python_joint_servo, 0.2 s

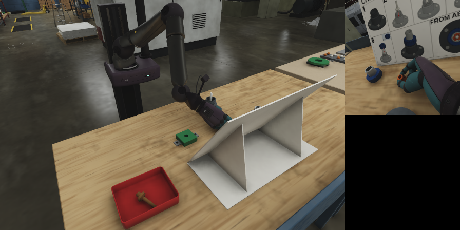R joints -37 61 -35 90 136 50 -62, 666 271 881, 8 80 -59, 100 -10 0, 4, tips 15 33 124, 16 60 125, 7 44 69, -10 40 61, -21 39 55. Torso joints 660. Base. Camera 1182 -214 1374, -76 33 -56, 42 91 -4
arm.servo_j([-0.649, 1.068, -0.618, 1.578, 2.368, 0.877, -1.080])
arm.gripper.move(0.004)
arm.move_thumb(0.015, 0.033, 0.124)
arm.move_index(0.016, 0.060, 0.125)
arm.move_middle(0.007, 0.044, 0.069)
arm.move_ring(-0.010, 0.040, 0.061)
arm.move_little(-0.021, 0.039, 0.055)
torso.move(0.660)
base.move(0.000, 0.000, 0.000)

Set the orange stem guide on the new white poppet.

arm.gripper.move(0.000)
arm.move_thumb(0.016, 0.042, 0.121)
arm.move_index(0.017, 0.050, 0.122)
arm.move_middle(0.007, 0.044, 0.066)
arm.move_ring(-0.010, 0.041, 0.058)
arm.move_little(-0.021, 0.039, 0.053)
